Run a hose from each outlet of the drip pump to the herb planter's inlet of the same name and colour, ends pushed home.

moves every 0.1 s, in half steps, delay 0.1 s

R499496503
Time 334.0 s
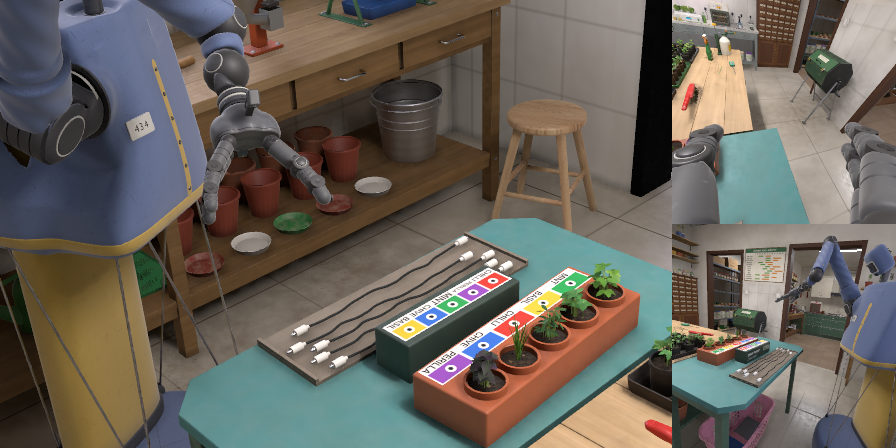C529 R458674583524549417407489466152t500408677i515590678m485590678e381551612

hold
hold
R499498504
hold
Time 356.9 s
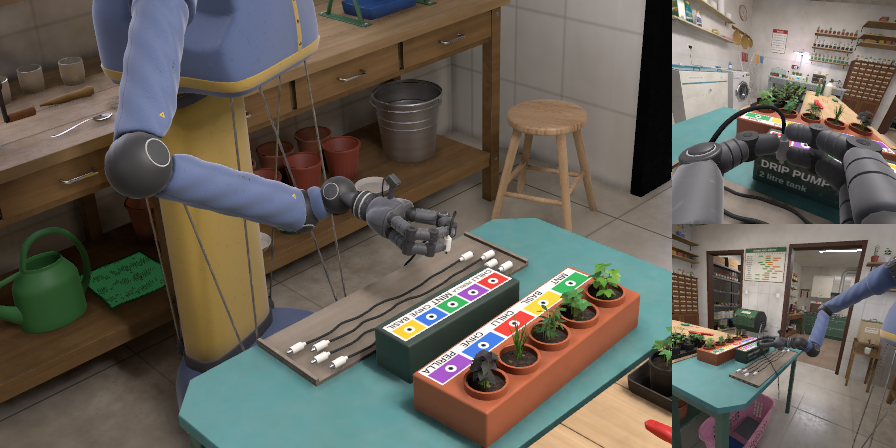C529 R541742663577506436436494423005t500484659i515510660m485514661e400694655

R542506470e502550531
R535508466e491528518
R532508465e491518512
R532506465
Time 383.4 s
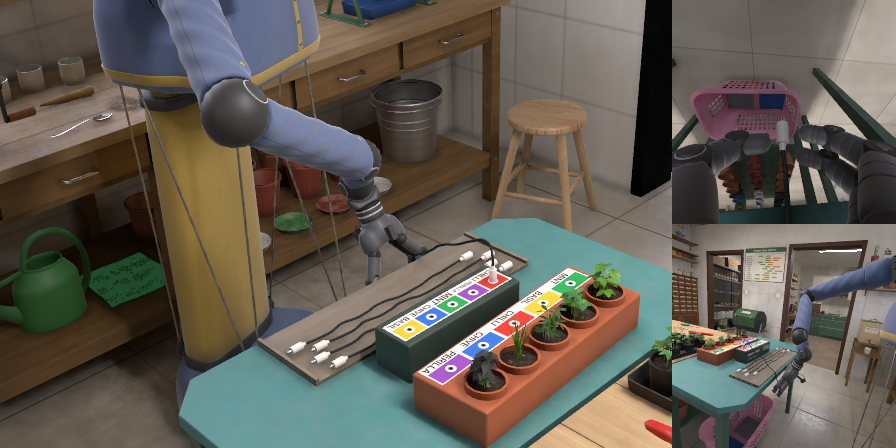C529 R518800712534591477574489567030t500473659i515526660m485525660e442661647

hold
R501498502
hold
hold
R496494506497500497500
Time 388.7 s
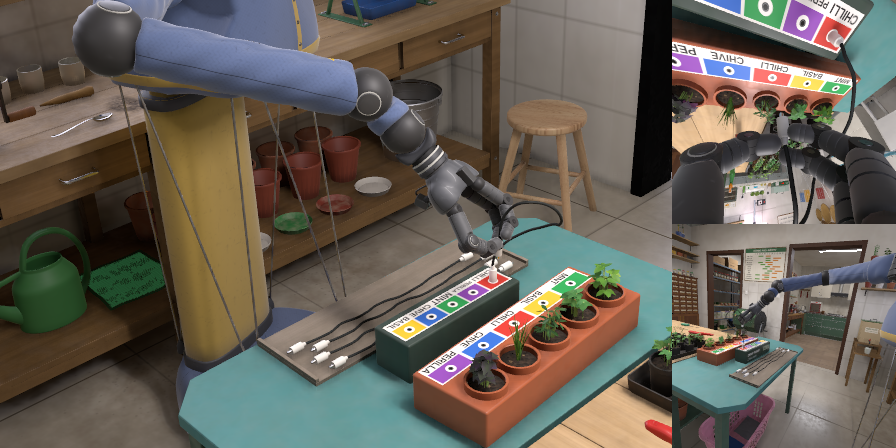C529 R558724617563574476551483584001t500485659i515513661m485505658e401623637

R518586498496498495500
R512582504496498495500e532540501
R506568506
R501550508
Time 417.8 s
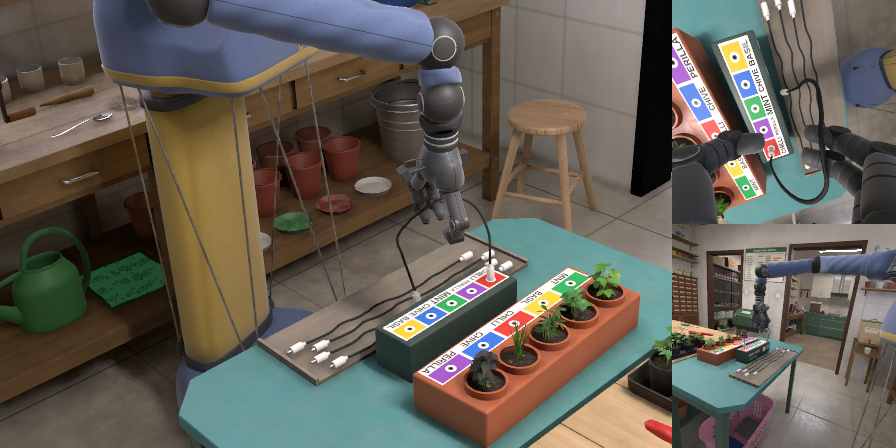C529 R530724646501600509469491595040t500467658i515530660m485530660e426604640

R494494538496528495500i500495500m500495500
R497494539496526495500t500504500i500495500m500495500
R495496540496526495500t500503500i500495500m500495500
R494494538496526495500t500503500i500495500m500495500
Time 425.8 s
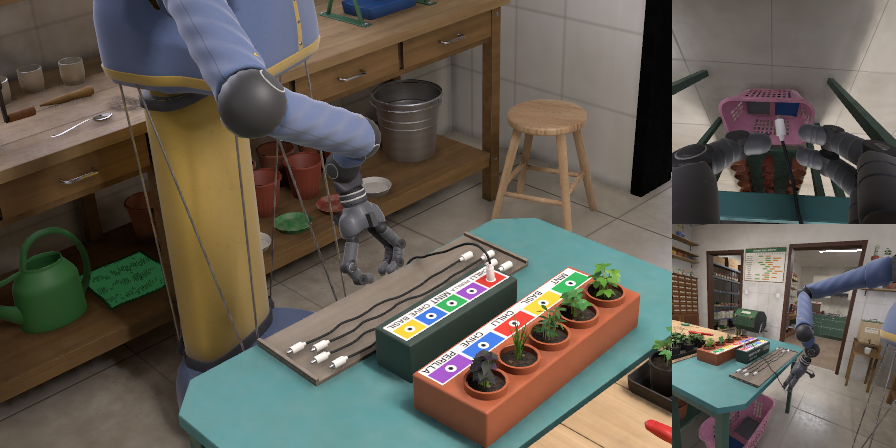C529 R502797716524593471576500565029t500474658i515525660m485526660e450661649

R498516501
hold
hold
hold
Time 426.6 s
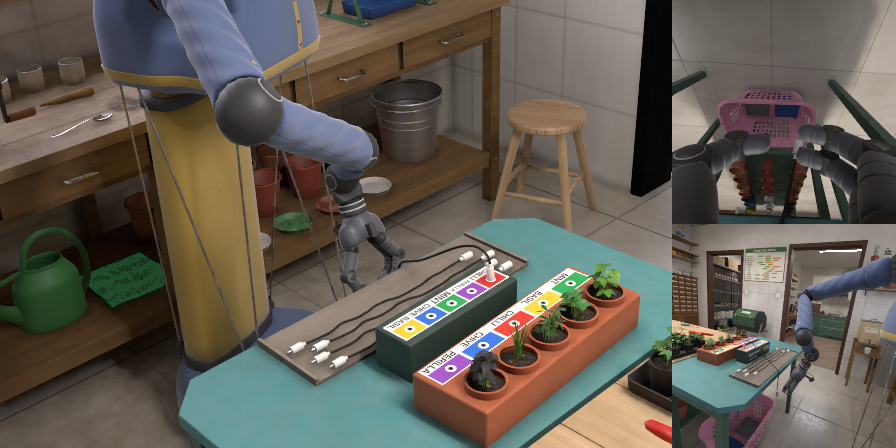C529 R502800715524593471576500565030t500473659i515525660m485526660e448662649

hold
hold
hold
hold
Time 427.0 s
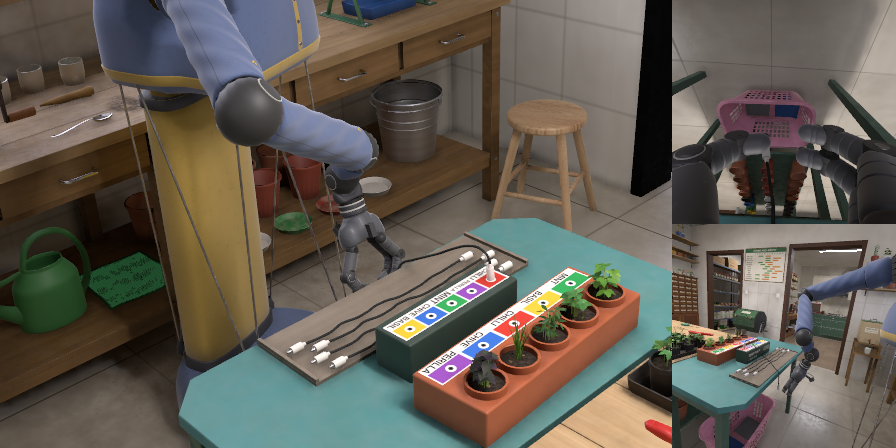C529 R502800715525593471576500565030t500473659i515525660m485526660e448662649

hold
hold
hold
hold
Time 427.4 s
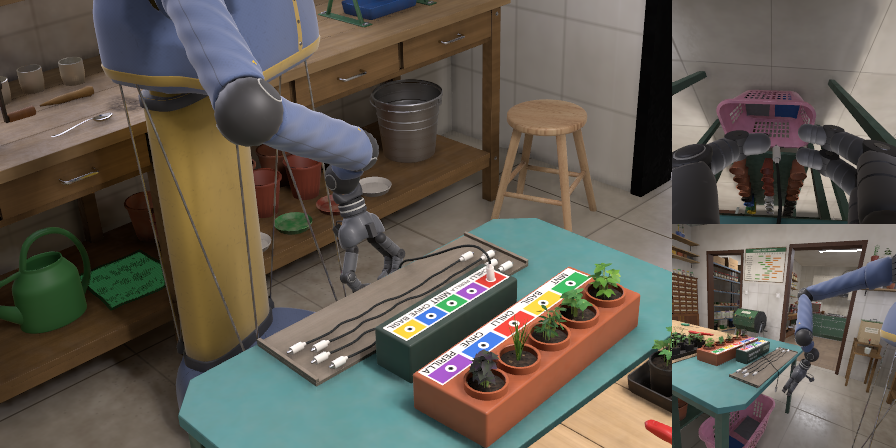C529 R502800715525593471576500565030t500473659i515525660m485526660e448662649

hold
hold
hold
hold
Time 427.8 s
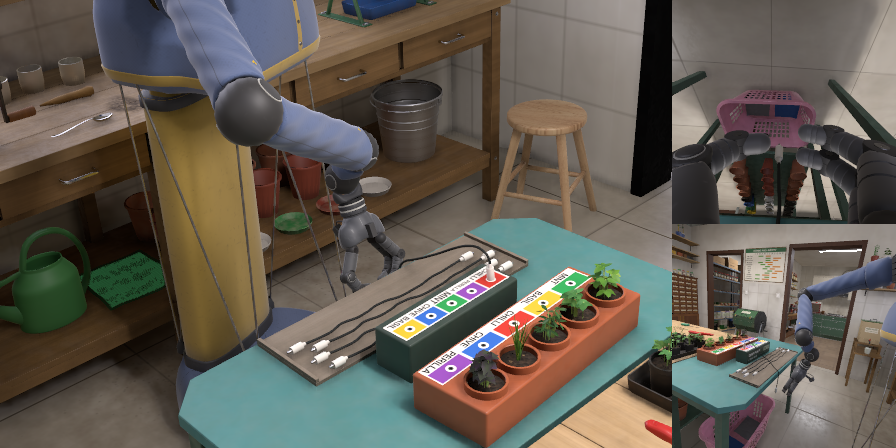C529 R502800715525593471576500565030t500473659i515525660m485526660e448662649

hold
hold
hold
hold
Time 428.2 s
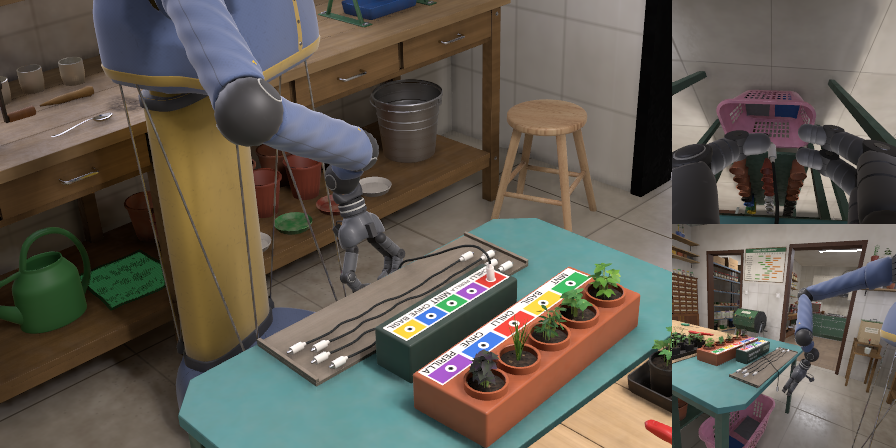C529 R502800715525593471576500565030t500473659i515525660m485526660e448662649

hold
hold
hold
hold
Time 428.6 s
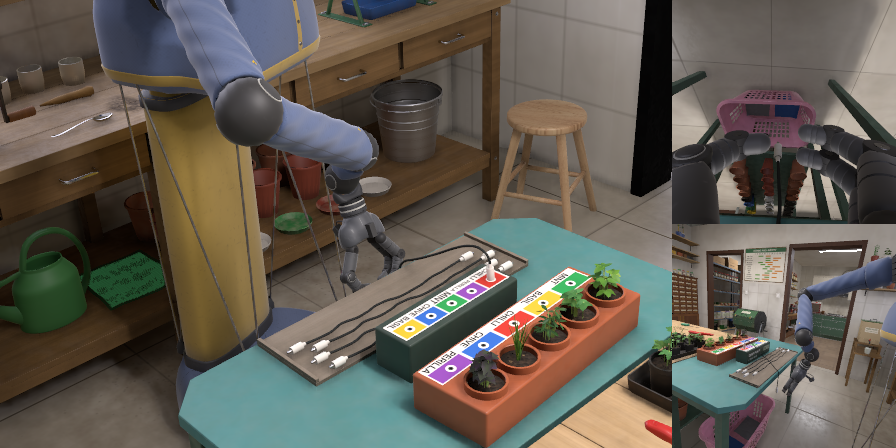C529 R502800715525593471576500565030t500473659i515525660m485526660e448662649

hold
hold
R507502491494498496500
R515506478488498491500
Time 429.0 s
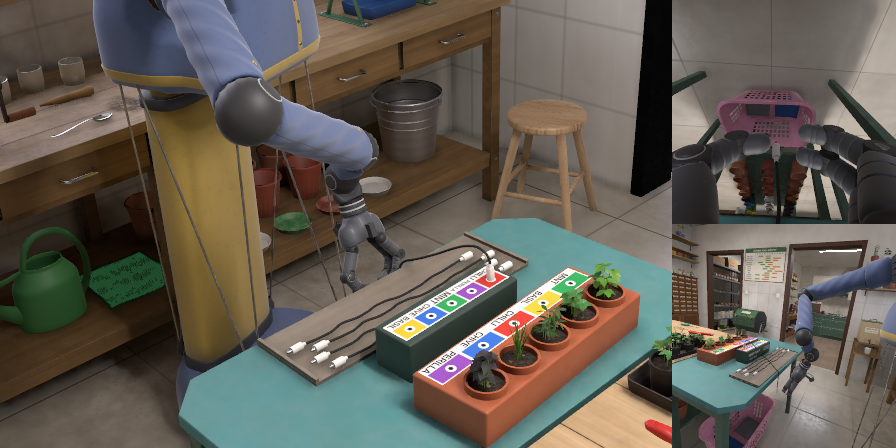C529 R503800714526592470576500565030t500473659i515525660m485526660e448662649

R518508472485498488500e474520499
R518508472485496488500e459526498
R516508473485496488500e467516497
R519506474485496488500
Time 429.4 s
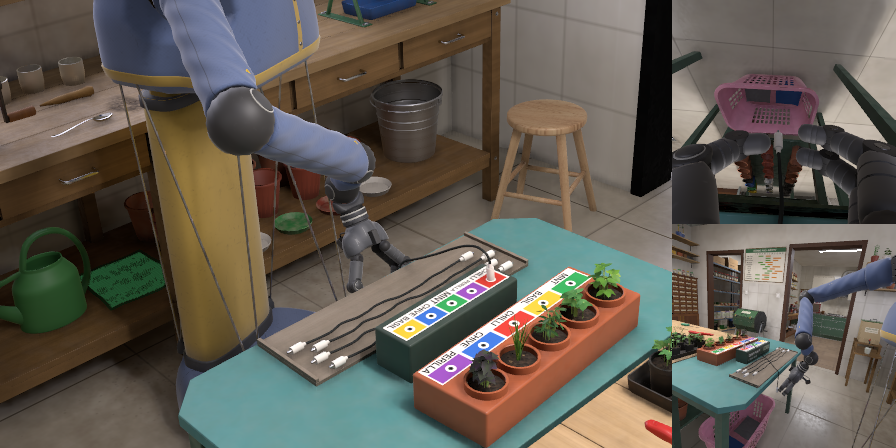C529 R507803708533586461574501567030t500473659i515525660m485526660e443667649

R519508474485498488500e499494498
R519508474485498488500e508488497
R517508475485496488500e537472504
R517504477485496488500e569458509
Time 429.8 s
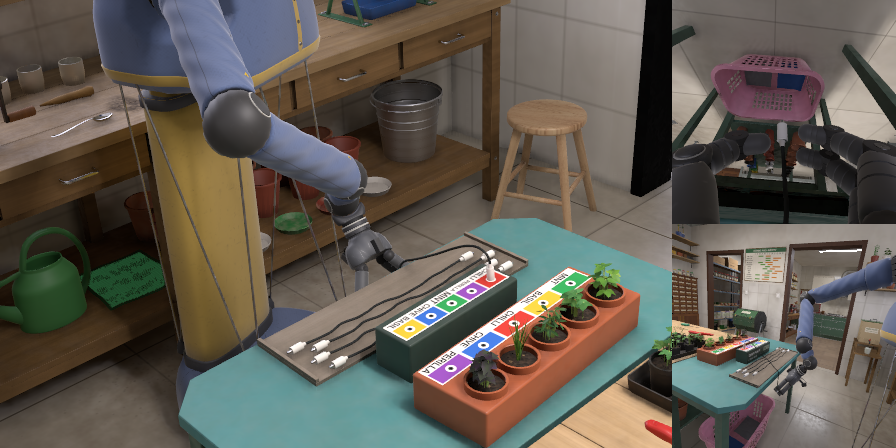C529 R512805700542577452573503568030t500473659i515525660m485526660e445666649

R512502485491498493500e558466509
Re531480504
hold
hold
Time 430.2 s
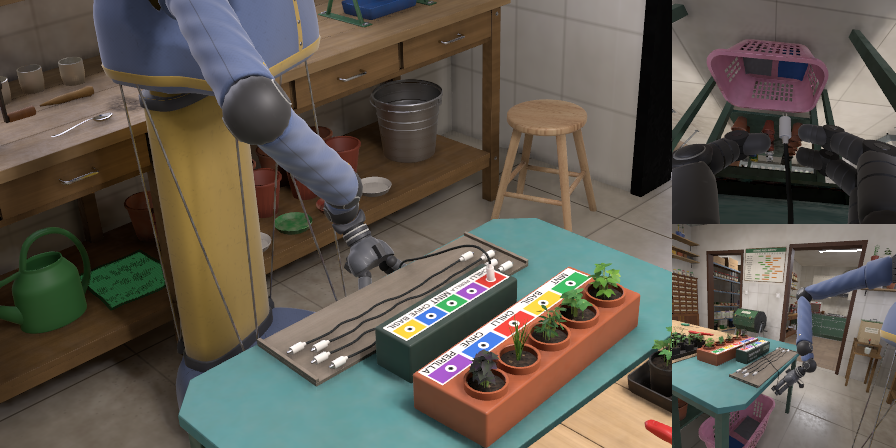C529 R513805699544575450573503569030t500473659i515525660m485526660e452662650

R499498503497500497500
R501498502496500495500t500504500i500496500m500496500
Rt500505500i500495500m500495500e528486507
Ri500495500e511492502
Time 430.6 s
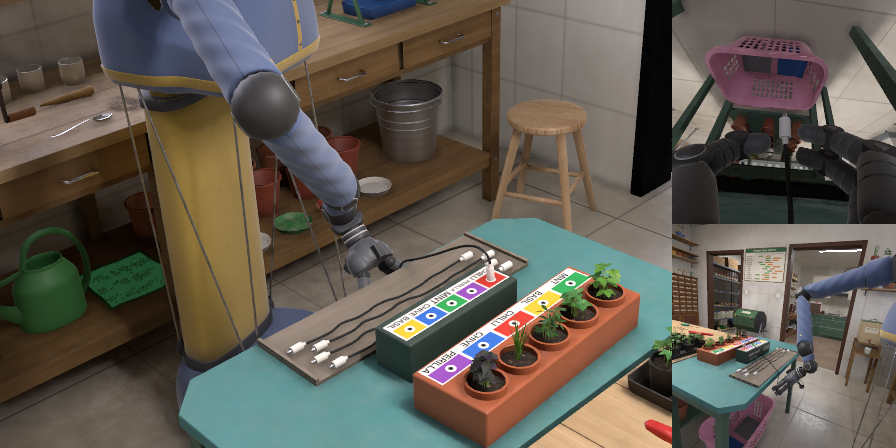C529 R513805699546573449573502569025t500476658i515523660m485523660e457660652

R499498503t500503500i500495500m500495500e504496499
Rt500503500i500495500m500495500e502498499
Ri500495500m500495500e503498501
Rt500503500i500495500m500495500e504496501
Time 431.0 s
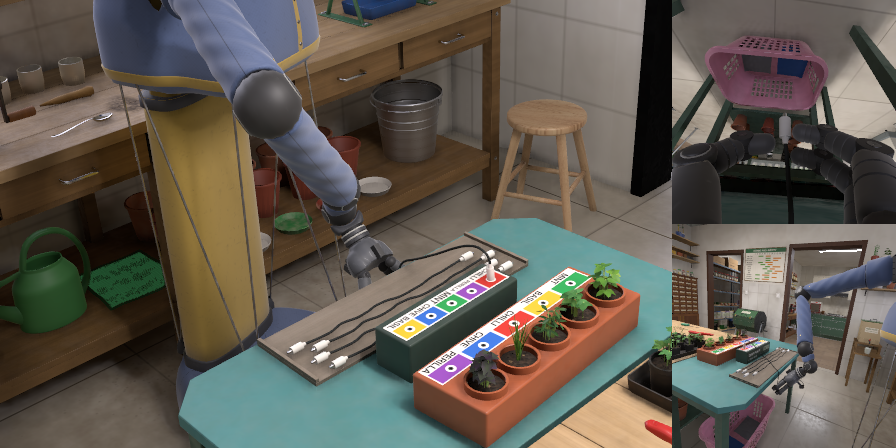C529 R513805699545573449573502569016t500479659i515517660m485518660e457660652

Rt500504500i500495500m500495500e504496501
Rt500504500i500495500m500495500e504496501
Rt500504500i500495500m500495500e504496501
Rt500504500i500495500m500495500e504496501
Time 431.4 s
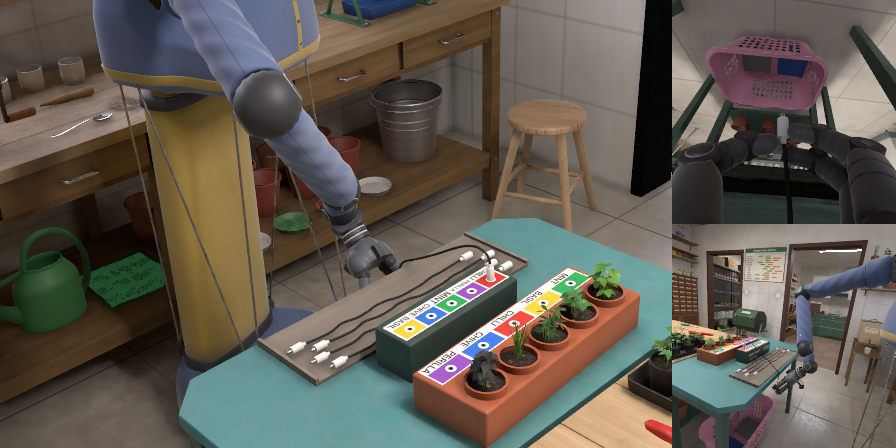C529 R513805699545573449573502569007t500483659i515513661m485512660e457660652

Rt500499499i500500499m500495500e504496501
Rt500502498i500497498m500499499e504496501
Rt500505497i500495497m500498498e504496501
Rt500508497i500493498m500497498e504496501
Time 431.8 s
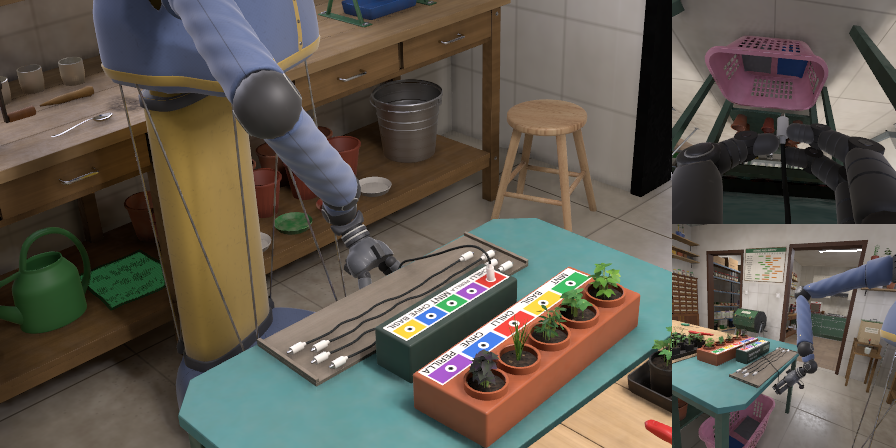C529 R513805699545573449573503569005t500483659i515512661m485509659e457660652

Rt500508496i500493497e504496501
Re504496501
Ri500492496m500497499e504496501
Re504496501
Rt500508496e504496501
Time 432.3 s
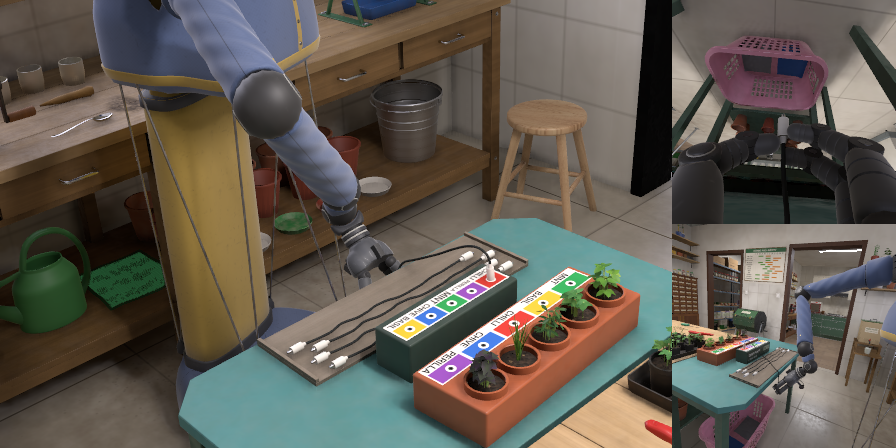C529 R513805699545573449573503569004t500484659i515513661m485507659e457660652

Re504496501
Re504496501
Re506496500
R498496505
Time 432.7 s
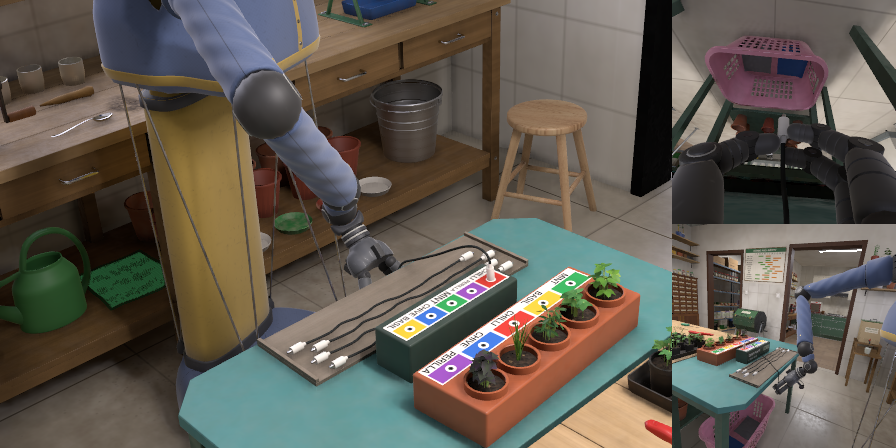C529 R513805699545573449573502569003t500484660i515513661m485507659e457660652

R483488523
R466478542
R459466546
R462454543
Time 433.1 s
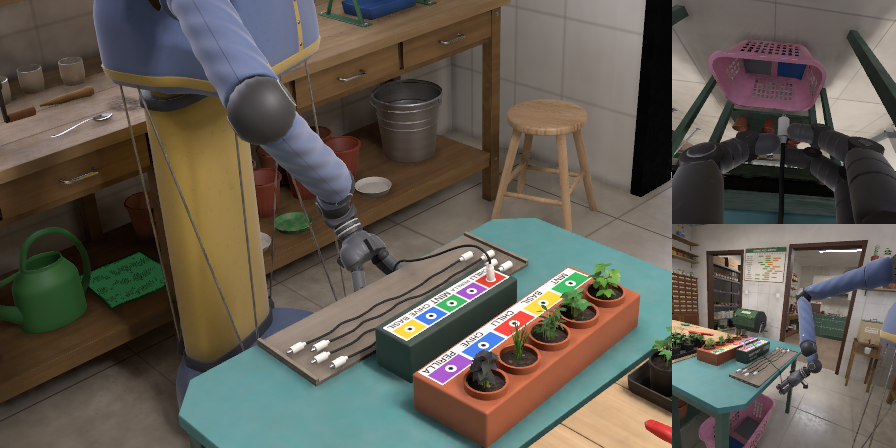C529 R507801705545573449573503569003t500484660i515513661m485507659e451664650

R469436532
R478420521e423494474
R482410510e401492473
R487408507e382502478
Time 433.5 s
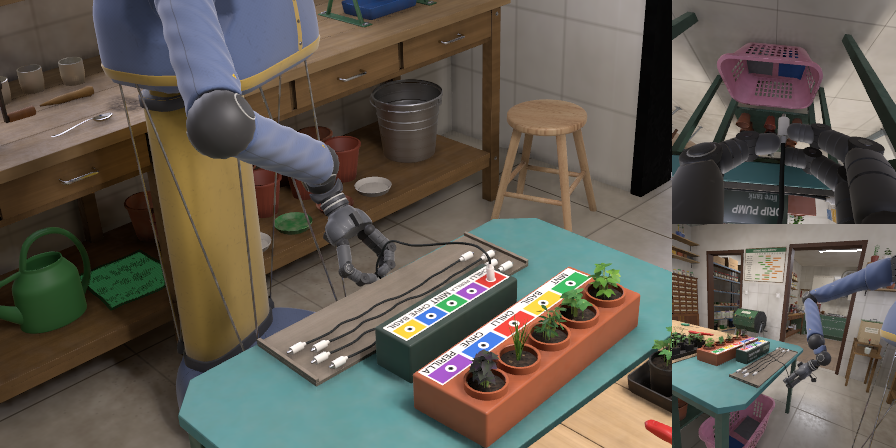C529 R502785709545573449573503569003t500484660i515513661m485507659e429666645

R493418498499498498500e385502486
R503426490e404496494
R512432485499496498500e408498499
R511450488e434494500
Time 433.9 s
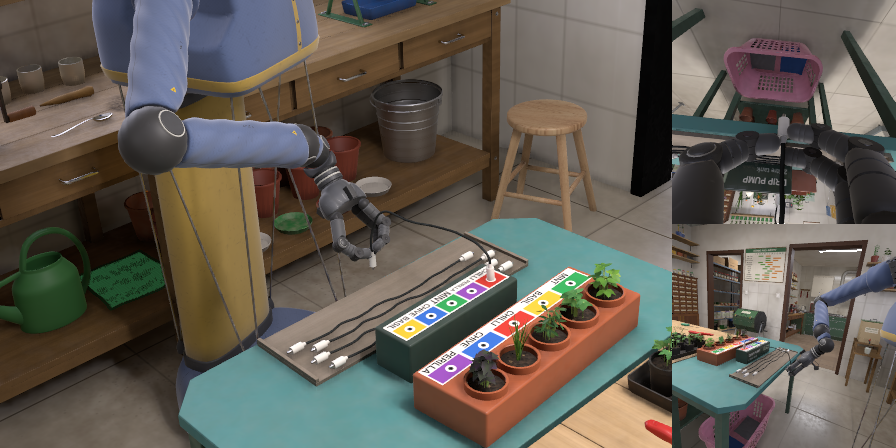C529 R500770706545574450572503569003t500484660i515513661m485507659e399672645

R513470495e473486497
R516480497e492486496
R511484494e487490498
R508484493e479496501
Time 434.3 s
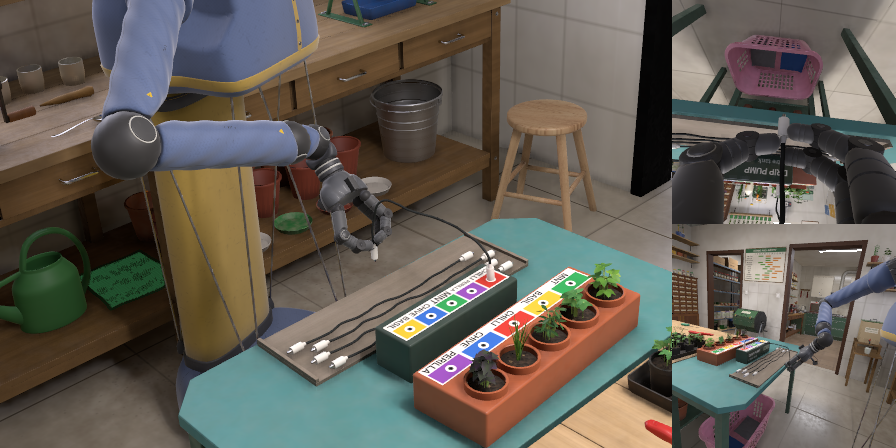C529 R502767705546574450572503570003t500484660i515513661m485507659e393672646

R506486494500498500500e470504504
R504486492e466504506
R506486494e467510508
R509486495e465518510
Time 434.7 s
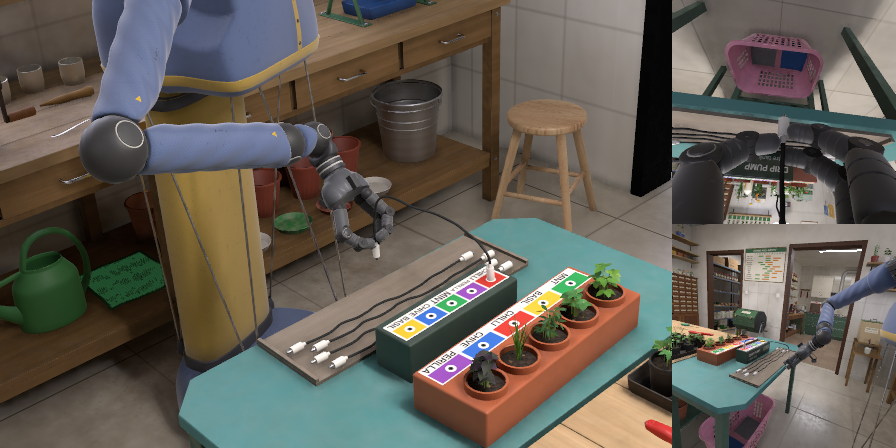C529 R503764703546574451571503570003t500484660i515513661m485507659e386676648

R508486493e464518513
R506486492e460518514
R506486494499498498500e458522519
R506486494e456530524
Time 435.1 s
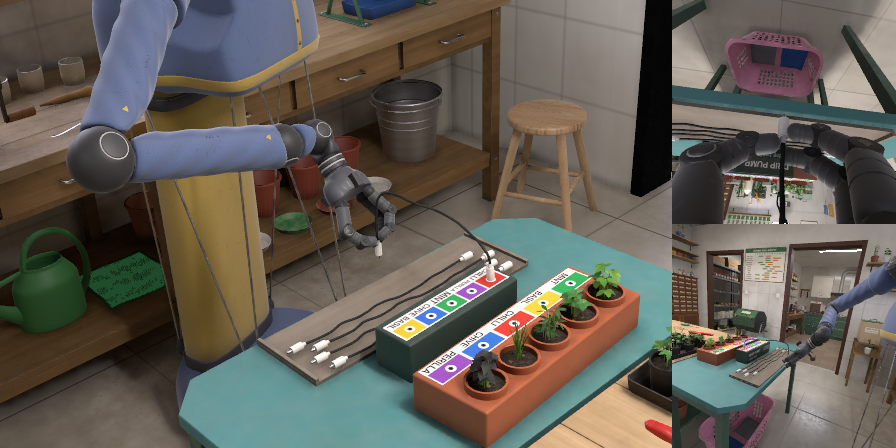C529 R504762701546574451571502571003t500484660i515513661m485507659e378683652

R503486490e454534527
R506486492e458536532
R508486493497498499500e462540537
R508486493e462544541
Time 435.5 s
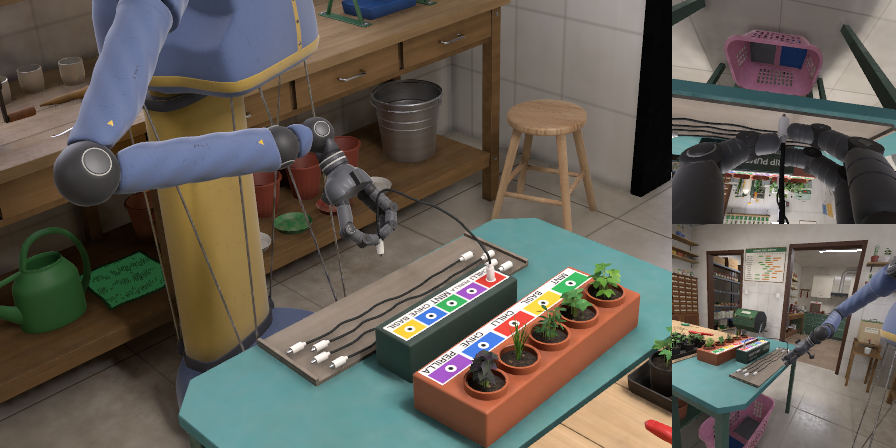C529 R505760700547574452570502572003t500484660i515513661m485507659e369693660

R503488490e459546546
R507484489e462554554
R510484492e464564566
R506486487497500499500e461566571
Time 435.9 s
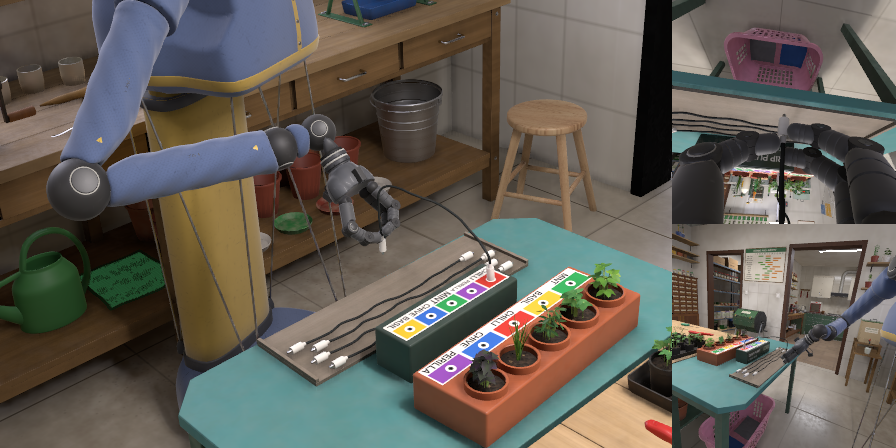C529 R506758698547575453569502572003t500484660i515513661m485507659e360708673

R504486488e469564575
R505486490497500499500e479562573
R504488488e479556573
R507488489497500499500e484554574
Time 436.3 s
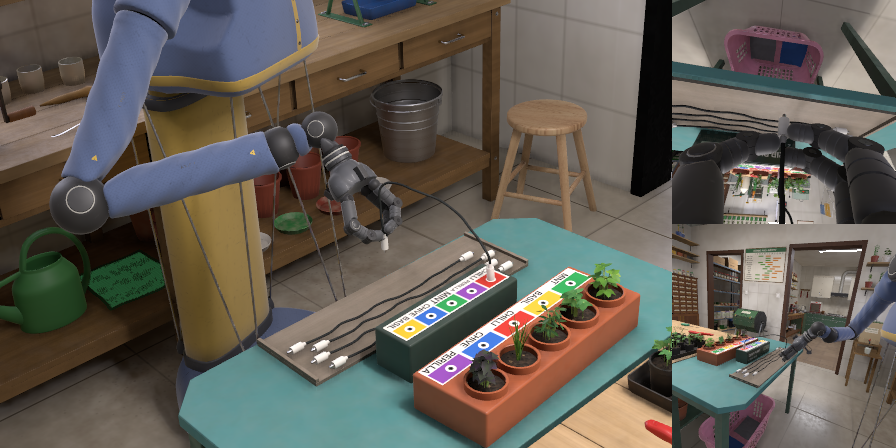C529 R507756695547575453569502572002t500485660i515512661m485506659e354724692

R507486489e491554575
R505488490498500501500t500503499i500496499m500498499e496554580
R505488490m500497499e500550578
R504488492e504540564
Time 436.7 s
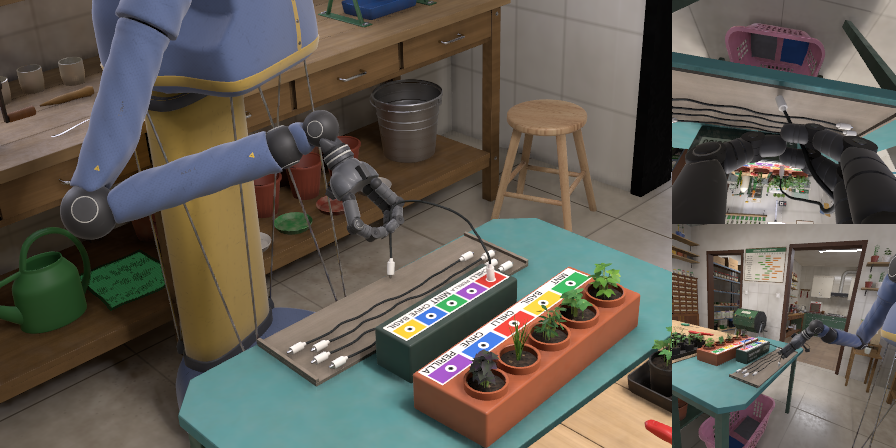C529 R508753692547575453569502573000t500491656i515505658m485505658e354737710

R501492497t500502499i500497499
Rt500503499m500497499
hold
hold
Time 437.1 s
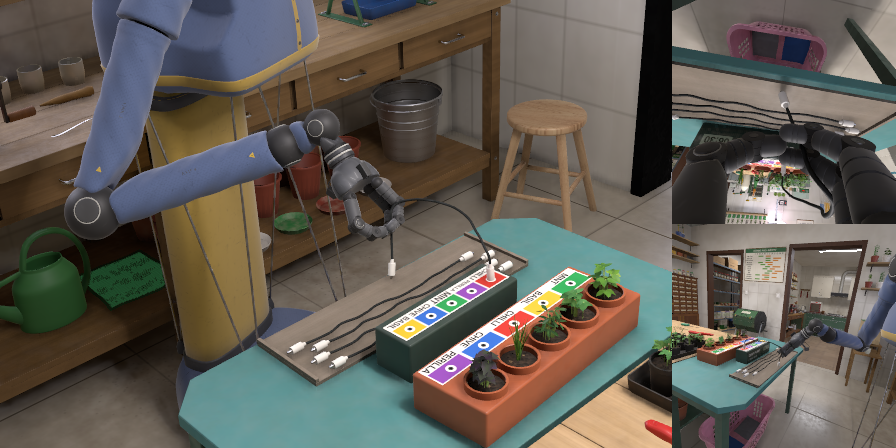C529 R508753691547575453569503573000t500492656i515504658m485504658e354737710

Rt500503499i500497499
R500498506
R500498506
R497496516i500497499m500497499
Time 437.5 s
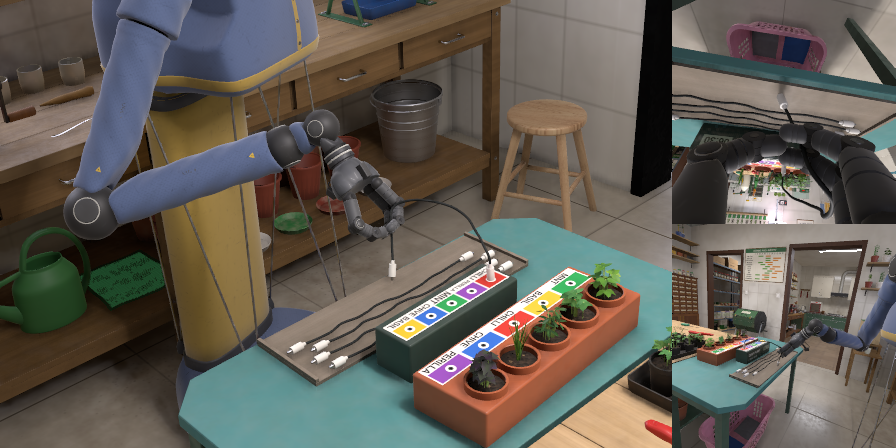C529 R508753691547574453569503573000t500492657i515504658m485504658e354737710

R492496526
R489498529499500498500
R490500538501500497500
R489498542504500499500e513434423
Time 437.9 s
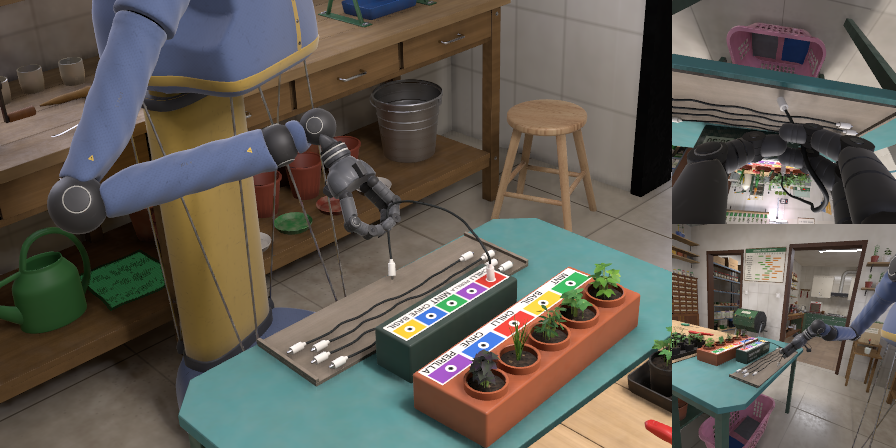C529 R505753695547574452570502572000t500492657i515504659m485504659e355715682

R489500548t500504499e516446443
R488504549e517444447
R489508540502500499500t500504498e519448453
R490518538i500496499m500496499e520464467
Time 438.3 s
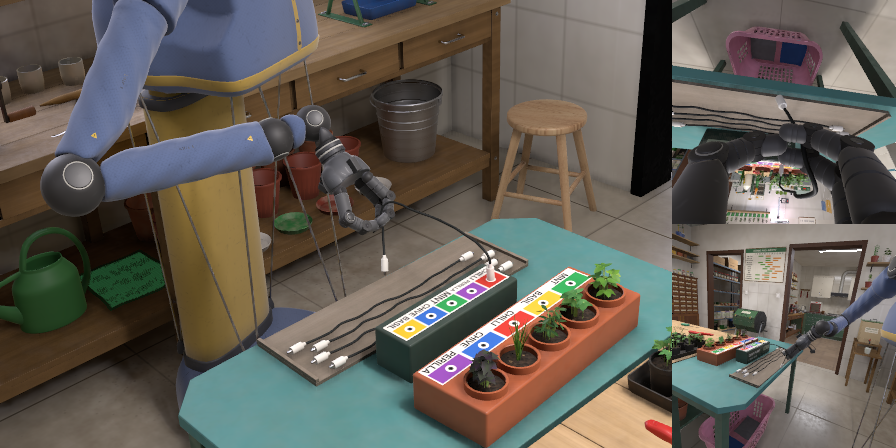C529 R503754700548574452570501571000t500492657i515504659m485504659e362697664

R491522535e524468472
R490524531i500496498m500496498e525468474
R492526524503500501500t500504498i500496498m500496498e526472478
R493530517e525478481
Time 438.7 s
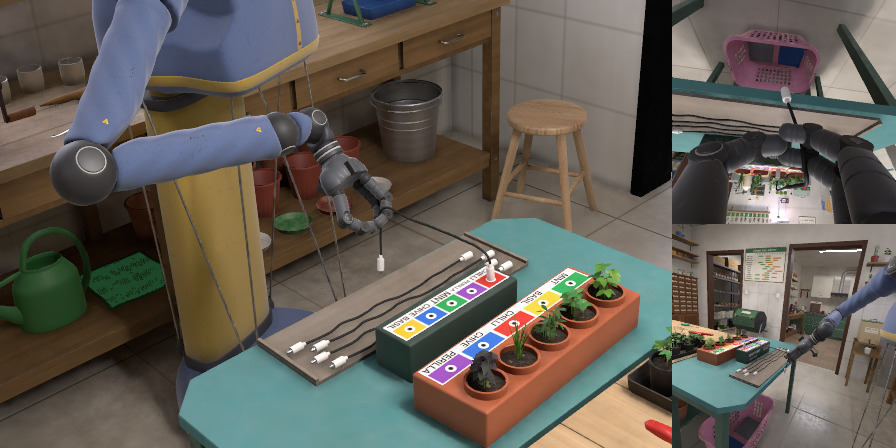C529 R502758704548574452570501571000t500492657i515503659m485503659e372688656

R496530512e532476478
R497528510e539472478
R499526509e543470478
R499526509503500501500e548472474
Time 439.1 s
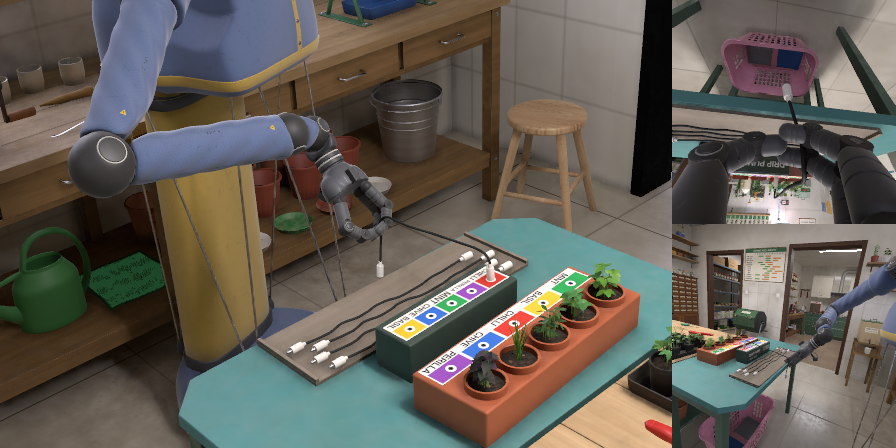C529 R503764706548574453570500571000t500492658i515503659m485503660e383682651

R498524505e553470475
R498522505e555468476
R498522505e560466479
R499524504e568460482
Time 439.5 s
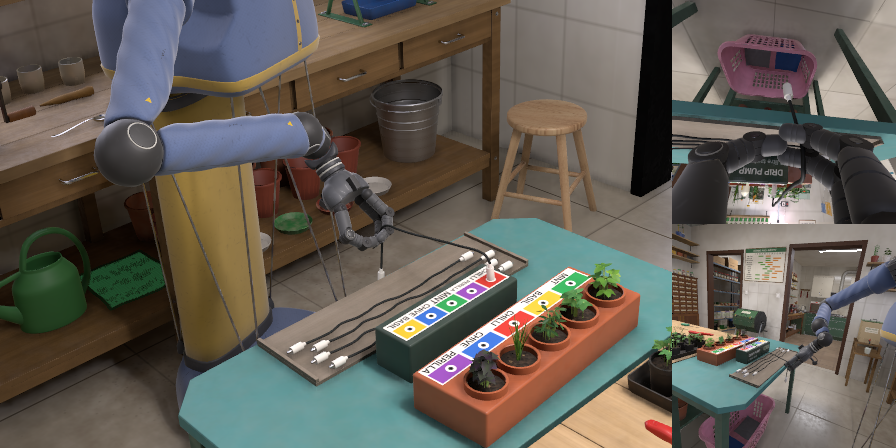C529 R503768707548574453570499571000t500492658i515503659m485503660e398675646

R501524504e577458483
R502524506e584458485
R500526506e584458492
R499522503e573462496
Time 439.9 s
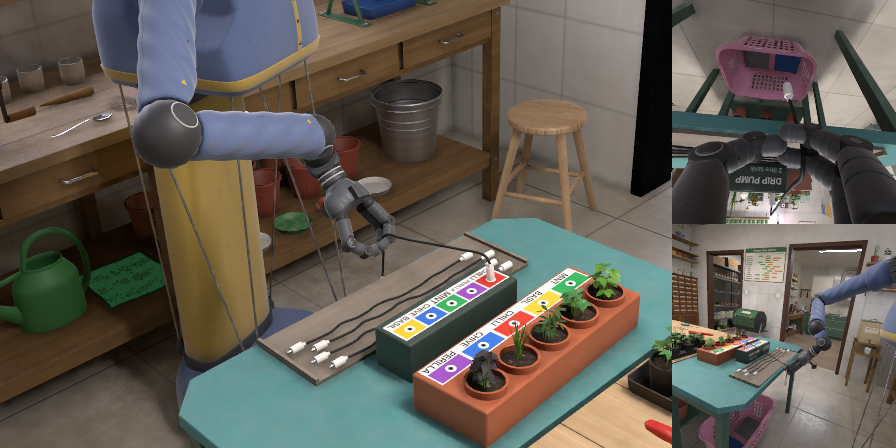C529 R504774707548574453570499571000t500492658i515503659m485503660e418665643

R499512503e542478498
Re510494499
hold
hold
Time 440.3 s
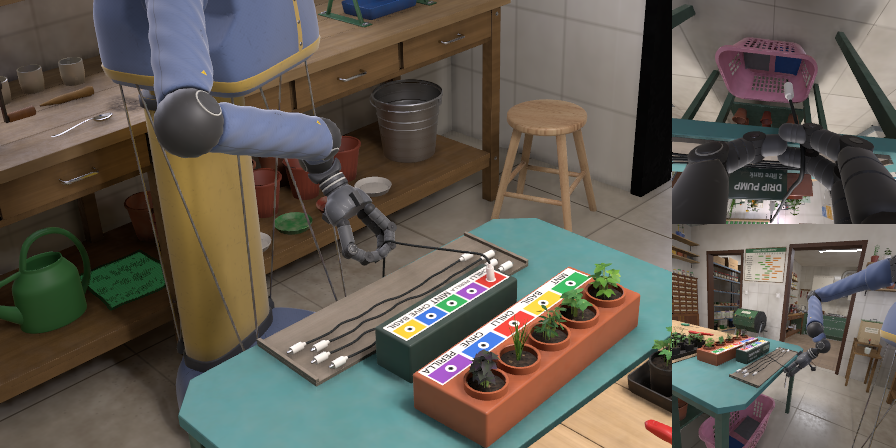C529 R504776707548575453570500571000t500492658i515503659m485503660e422663643

hold
hold
hold
hold
